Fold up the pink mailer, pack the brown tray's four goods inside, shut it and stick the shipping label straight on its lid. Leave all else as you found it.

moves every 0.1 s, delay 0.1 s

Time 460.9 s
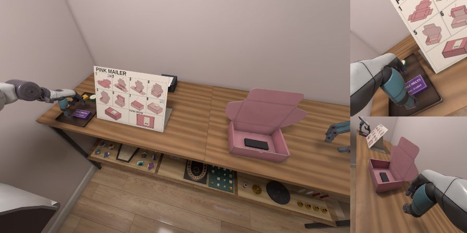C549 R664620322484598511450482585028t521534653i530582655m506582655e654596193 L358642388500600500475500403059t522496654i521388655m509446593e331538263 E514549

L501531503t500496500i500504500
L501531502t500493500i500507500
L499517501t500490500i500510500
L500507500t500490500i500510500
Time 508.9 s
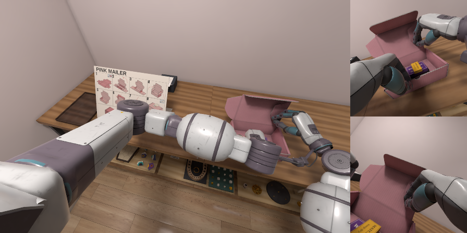C549 R623624357481564575499424565000t521549652i530564654m506561653e592651206 L588640324528596504481510402000t523449652i526432655m509445578e460597337 E514549

Ri499498499
R502501492498500500500t501502500i499499499m499504501 L500507499t501488496i502514495
R505500473493500500500t501496501i500505501m499510502 L500503499t499500500i500501500
R508498458490501500500t501490501i500513501m500514502 L500502499t500501500i500499500
R508494452488502500500t501488500i500515501m500513500
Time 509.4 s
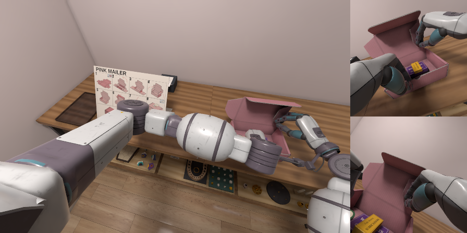C549 R624624349481568571499428569000t521547653i530567655m505568654e594650200 L588640323528596503481509402000t523450653i526431655m509445578e460597337 E514549

R505494460487503501500t500492500i500512500m500508500 Lt500500499i500500499
R502496475485503503500i500505500 Lt500501500
R500500487484503504500i500500499 L501496501t500506500i500497499m500500501
R500500490483503504500i500499500 L503485504500498500500t499508501i498494500m500501507e506491504
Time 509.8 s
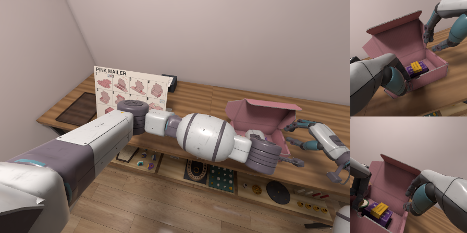C549 R625622334482580557504443582022t522538653i530580655m506579655e600646188 L588640324527596503480509402000t523451652i526429655m509445578e460597337 E514549

R500500490483503504500i500499500 L495474506t499507501m500502509e499486507
R500499489484503503500 L479467508m500501509e482483510
R498500489484503503500 L462469512t500503500i499500500m500502505e464484511
R497500489484504504500 L451476517m500500503e451485510
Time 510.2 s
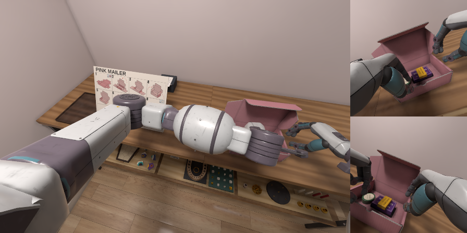C549 R625623329480591537510464593021t521537653i530579655m506579655e608642190 L582629327527596504482509402004t522459653i524423655m509447588e457593340 E514549

R497500490484504504500 L451486524502506499500t500501500m500500503e438484507
R497501491484503503500 L461492533507516497500e427479504
R491503493487502503500 L470495539511523496500m500499502e422475499
R483507496492501502500 L474497541512526495500e424475494
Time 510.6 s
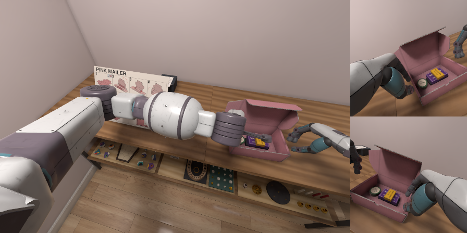C549 R624623324477596517517487598021t521537653i530579655m506579655e618636193 L565623338531595507468517407005t522460653i524424655m509447592e432585343 E514549

R476510499 L476497542512528494500m500499501e429475490
R473511500 L476497543513528493500e436475487
R473509501 L478496541512526493500
R474510501 L480498536511524494500
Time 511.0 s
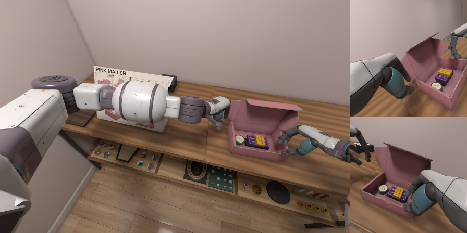C549 R614627323476596513518491598021t521537653i530579655m506579655e617638194 L555621356541591511437536431005t522460653i524424655m509446593e403573339 E514549

R481509501 L485499529508519495500
R491505501 L490499520505512497500
R498501500500500500500 L495500511503507498500
hold
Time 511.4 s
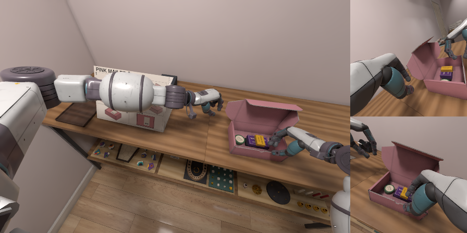C549 R607630323476596513518491598021t521537653i530579655m506579655e613640193 L550620366548587510425547452005t522460653i524424655m509446593e392564336 E514549

L500501501
hold
hold
R500510498t500503500i500496500m500496500e492504495 L503502508501505499500t500497500i501503500
R499519495t500505500i500495500m500495500 L506503516502510497500t500495500i501504500
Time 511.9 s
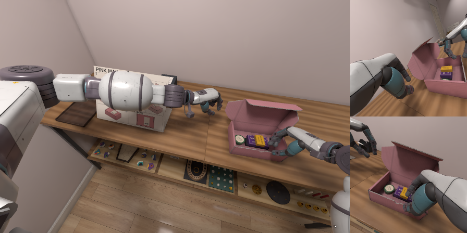C549 R607630323476596513518491598021t521537653i530579655m506579655e613640193 L549620367549587509425547454005t522460653i524424655m509446593e391563336 E514549

R499523496i500495500m500495500 L508503520502512496500i501504500
R500520499t500504500i500494500m500495500 L508503518501511497500t500496500i500504500
R500513500t500504500i500495500m500495500 L513502512501508498500t500496500i500504500
Rt500504500i500494500m500494500 L520503505500505498500t499496500i500505500
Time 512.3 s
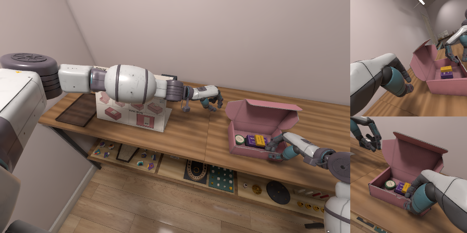C549 R607638322476596513518491598010t522542653i530573655m506573655e608642189 L553621374554584504421552467000t522455653i524428655m509446593e397555341 E514549

Rt500504500i500494500m500494500 L524504499t500496500i501505500
Rt500504500i500499500m500499500 L522503495t500496500i501504500
Rt500505500i500501499 L513503486501499500500t500497499i500504499
Rt500509497i500492497m501495498 L502502477501498499500t501488496i502513496m500500497
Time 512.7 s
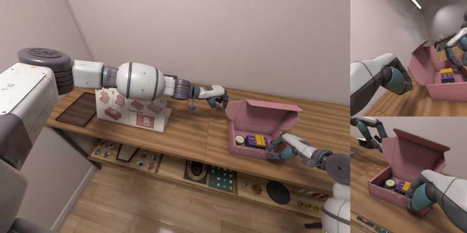C549 R606639322476596513518491598001t522546654i530567655m506567655e608642188 L562623374555583501420553471000t521451653i525433655m509446593e405555344 E514549

R500501499t502518492i499484494m501491496 L497502473501496498500t502485494i503516494m500501496
R500503500t503526488i499479491m501488494 L499502473501494497500t501493498i501507498m500500496
R500504500i499481492m500490495 L504505474502492497500m500500496e491556478
R500505500i499482493 L508505476502490496500t502483494i502517493m500500496e497558477
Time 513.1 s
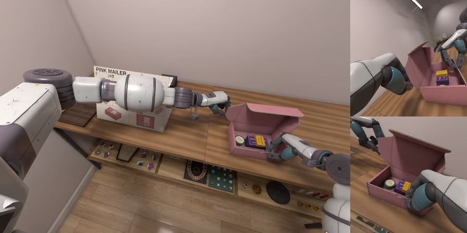C549 R607640322476596513518491598000t522548653i530565654m506566654e608642188 L562623364557582505423555467000t521450653i526435655m509446589e401571339 E514549

R500506500 L513505478503487494500t504473488i505527487m500500496e505562475
L518505479504484492500t504472488m500500496e514567472
L523503482506483492500m500500496
L527502487506482493500m500500496
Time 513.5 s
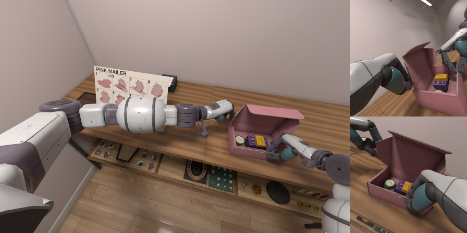C549 R607640322476596513518491598000t522548652i528565655m505566654e608642188 L567624355561577519435562456000t520449653i526437654m509446584e402595329 E514549

L530501492506482493500m500499497
L530501498506482494500e547559464
L528502504506482496500m500499499
L526502510505481497500m500499499
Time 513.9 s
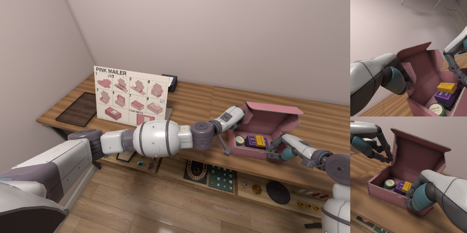C549 R607640322476596513517491598000t522548652i528565655m505566654e608642188 L578624353560569541454571447000t520449653i526437654m509445580e418621316 E514549

L523502514504481498500t504481492i503518492m500499497
L519503515504483498500t503488496i502510496m500499497
L514503512503487499500t501496498i499503499m500499497e533512489
L509503509502491500500t500500499i498499500m500499500
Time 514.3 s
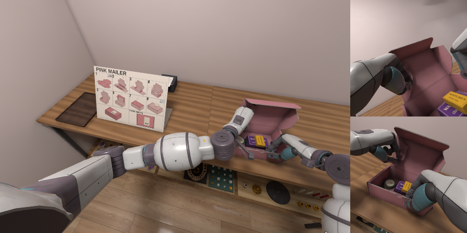C549 R607640322476596513517491598000t522548652i528565655m505566654e608642188 L586624359549564558471576441000t521449653i529437655m509444577e438634306 E514549

L505501506501495500500t500500499i499499500m500501504
Lm500502506
Lm500502506
Rt502525489i501481491m501491496 Lm500501504
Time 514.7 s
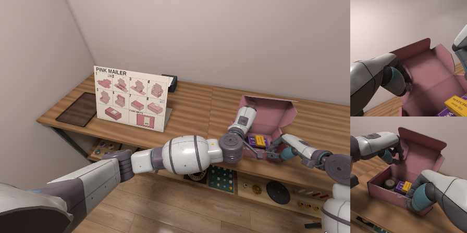C549 R607640322476596513517491598000t522548652i528565655m505566654e608642188 L588625361545563563476576440000t520452652i526436654m509445580e444635304 E514549

Rt502524490m501492496 Lm500500503
R500504500t501512496i499491496m501496498 L493501492498500501500t500501499i500495501m500500502
R499501500t499500500i496500500m499500500 L480499474495499502500t500513501i498483503m500500505e485505492
R499500500t499500500i497501500m500501500 L472496460491498504500t500524501i497471502m500500507e485507488
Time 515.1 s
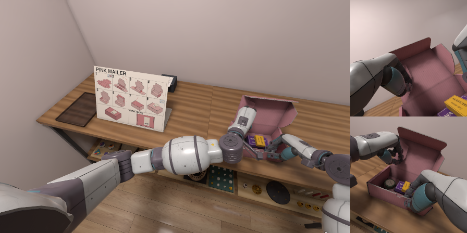C549 R607640322476596513518491598000t522548653i532565655m505566654e607642188 L586625360544564563476576439000t520452652i526435655m509445584e443636303 E514549

Rt500500499i499501500m500501500 L473492455488496505500t500524500i497472500m500500507e494508486
Rt500500499i499501500m500501500 L479494464487497504500t500515500i497481498e500507488
Rt501499500i499501500m500501500 L486498479488498502500t501506500i497490497e500504493
R500495500500499500500t500495500i499506499m500506499 L489501490488499501500t501501500i498498498
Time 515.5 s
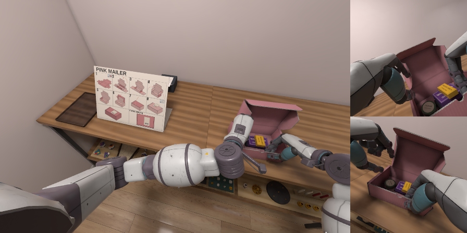C549 R607640322476596513518491598002t521546652i528568655m505568654e608642188 L575623343539575553475564427032t520477653i523404656m509446592e438639298 E514549

R500485499500498500500t500491501i501514500m500511500 L490500494488500500500i500503500
R501476499t500489501i502513500m500512500 L490500494488500500500i500505501
R501471499t500488500i502511500m501511500 L489500494488499500500
R500461502501500498500t500488500i501509500m501510500e515494519 L489500494488499500500t500499500i500502500
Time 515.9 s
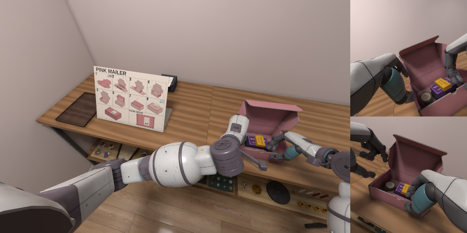C549 R607634321476596513516491598021t521538653i528580655m505578654e611640190 L570623339538583540476551417033t521479653i521404655m509446593e438640296 E514549

R500448505503501495500t500489500i500509500m500509500e520491527 L490501495488499500500i500501500
R500440507505501493500t500494500i500506500e525486531 L492502499489499500500
R500438508505501492500t500498500e528482534 L495502503489499500500
R499440514504501493500e530478543 L498503507488499500500
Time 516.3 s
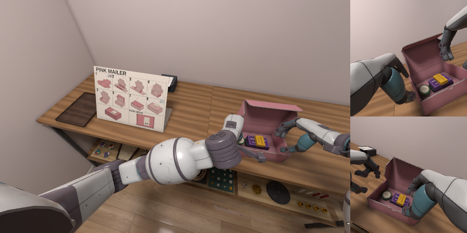C549 R607613323482597517516486598045t521525653i529590655m505590654e619636200 L566624336538589525477536409032t521478653i521406655m509446593e437641295 E514549

R497445522502500494500e530473554 L500504511488498499500
R496453530499500496500e537462553 L501505512489498499500
R495461536498500497500e544449545 L501504512491498500500
R496469540497501497500e535451544 L501504511491498500500
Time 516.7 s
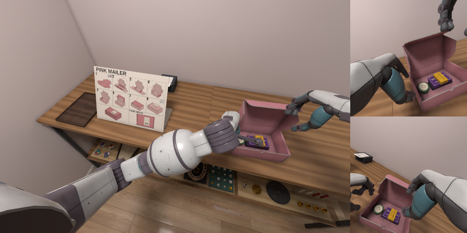C549 R606589332491598520516481597046t521525653i529591655m505590654e633624221 L566626339539592511480520404032t521478653i521406655m509446593e440641296 E514549

R500485548496500498500e517465546 L500505511490498500500
R504499557496500499500e501480548 L500504513489498499500
R505510557496500500500 L501506514488498499500e506497507
R505512550496500499500 L501505513489498499500e502492513
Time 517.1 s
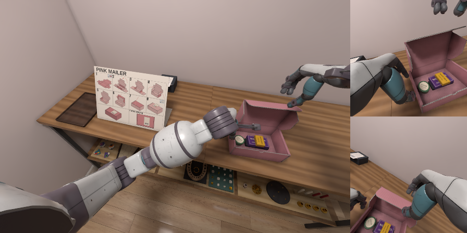C548 R607582352495599514516487598046t521525653i529591655m505590654e642607242 L566628344539592498482506402032t521478653i521406655m509446593e444640298 E514549

R504509535498500499500 L500501508494499500500e499492511
R502507520499500500500
R500504507 L500499498
R500501501
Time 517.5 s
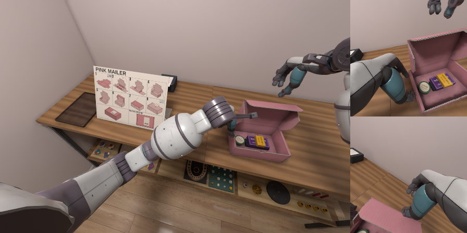C549 R608585367496600508516492598046t521525653i529591655m505590654e638605253 L566629347539591489484495401032t521478653i521406655m509446593e444637301 E514549

hold
R500502501
hold
hold
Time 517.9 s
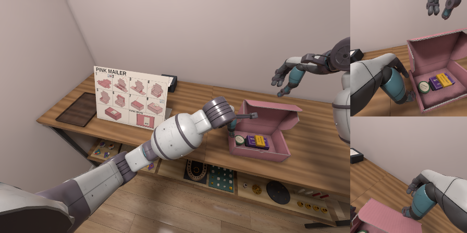C549 R608586368496600509516492598046t521525653i529591655m505590654e638605254 L566629347539591490484496401032t521478653i521406655m509446593e444638301 E514549

R499505489 L507508501
R499511481499501500500 L513515502500501500500e500497504
R500513483 L510517501e496497505
R500510492499500500500 L503513501e495500500
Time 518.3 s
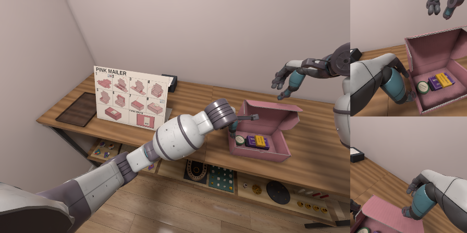C549 R608588364496600509517492598046t521525653i529591655m505590654e639607250 L569632347539591489483495402032t521478653i521406655m509446593e445637301 E514549

R499510497 L500513500e496504495
R499509497 L500516499e496504495
R499511492 L500516499
R499515487
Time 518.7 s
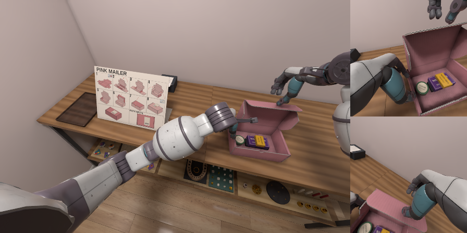C548 R608592361496600508517493598046t521525653i529591655m505590654e640609247 L570634348541591491483498401031t521478653i523408654m509446593e443637302 E514549

R498519481
R498523477 Li497498501
R497524477
R497525477
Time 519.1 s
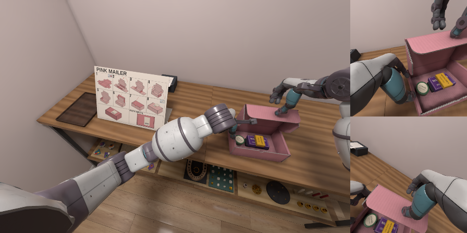C548 R607600353496600508517493598045t522525653i529591655m505590654e640613236 L570634348542591493483500401031t521478653i523408654m509446593e443638302 E514549

R497528476 Li496498500
R497531476
R498526480504501500500t500500501m501500501
R499520486508501499500
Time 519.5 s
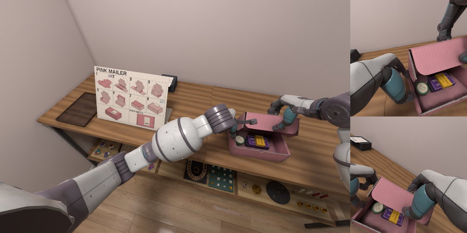C548 R605611342496600508516493598046t521525653i529591655m505591654e640617221 L570634348542591493483500401031t521478653i522408654m509446593e443638302 E514549

R499517489510500498500 Li497497501
R499517490511500498500t499503500i501499500
R499521488513500498500m500499500
R499525487515500497500
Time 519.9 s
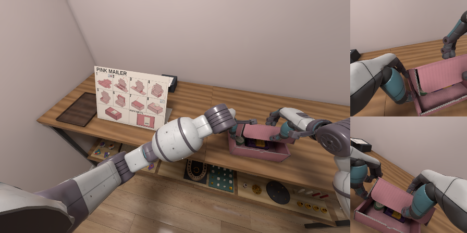C548 R604618336498598522517479596048t522523654i530591655m506591655e637621203 L570634348542591493483500401031t521478653i522407655m509446593e443638302 E514549

R500525488514500497500t500504499
R500522492512500498500
R501516496509501499500t500504499 Li497497500
R501512499505501499500t500504499m499497499
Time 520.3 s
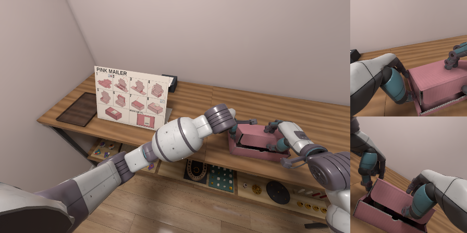C548 R603626331502591542515459590047t521524654i530591655m506592655e626628182 L570634348542591493483500401031t521478653i522407655m509446593e443638302 E514549

R502508501t500504499i499500500
R502505502500500500500
Rt500504499m500496499
hold
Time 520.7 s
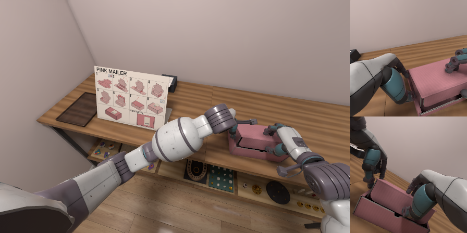C548 R602628330503589546515454587047t521524653i530591655m506593655e622630176 L570634348542591493483500401031t521478653i522407654m509446593e443637302 E514549

Rt500503499i500501500m500497499 Li497496500
R502505503t500499500i500505500m500501499
R502507502498500501500t500494500i500510500m500505499
R502508500495500502500t500489500i500511500m500510500 L501510499i497496501
R501506499492500502500t500488500m500511500 L500502498
